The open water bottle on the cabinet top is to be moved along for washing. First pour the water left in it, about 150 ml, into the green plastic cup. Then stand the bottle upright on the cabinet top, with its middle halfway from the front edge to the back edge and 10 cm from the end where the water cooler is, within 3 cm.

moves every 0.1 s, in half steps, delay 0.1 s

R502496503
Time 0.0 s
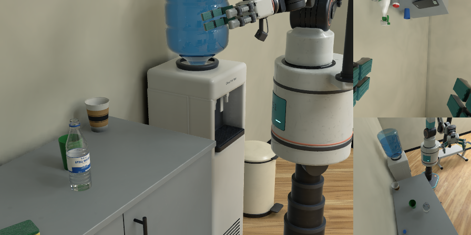C523 R523574587413516453544480412120e610485690

R502500503
R502510503e498514497
R501522502e500528500
R502534503e499538498
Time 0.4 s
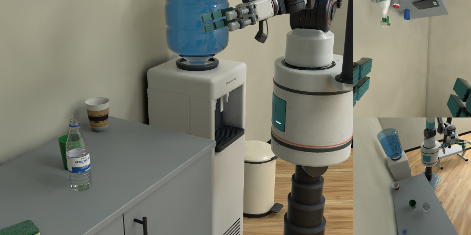C523 R523577587413516453544480412120e610486690

R502542503e496540491
R502548503e493542483
R502542503e496542491
R502540503e498542497
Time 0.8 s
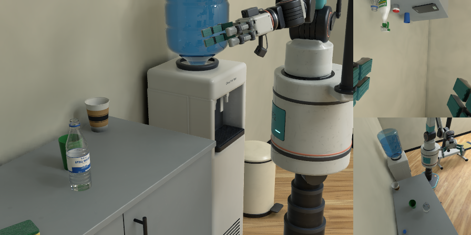C523 R523587587413516453544480412120e610495688

R502538503e498540497
R501534502e500540500
R501538502e499540498
R501536504e500540500
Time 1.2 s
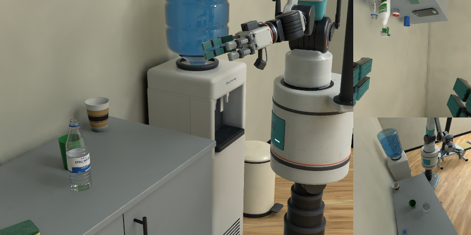C523 R523596587413516453544480412120e610504688

R502536503e500540500
R502536503e500540500
R502536503e500540500
R502536503e500540500
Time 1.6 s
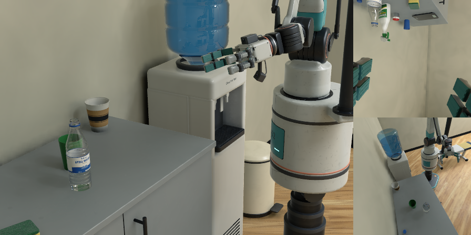C523 R523605587413516453544480412120e609513688

R502536503e499540498
R501532502e502540503
R501522502e506538515
R502510503e505524511
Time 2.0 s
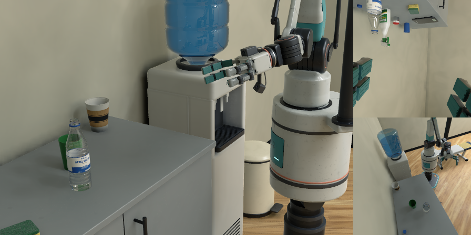C523 R523613587413516453544480412120e610522689

Re501506502
hold
hold
hold
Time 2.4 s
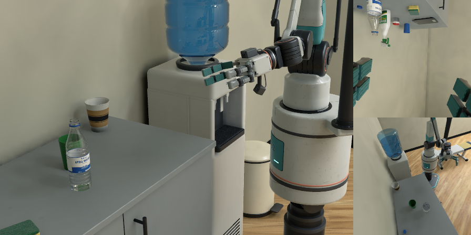C523 R523614587413516453544480412120e611525691

R499498506
R492500513496502498500
R485502523491504494500
R471506541483508487500
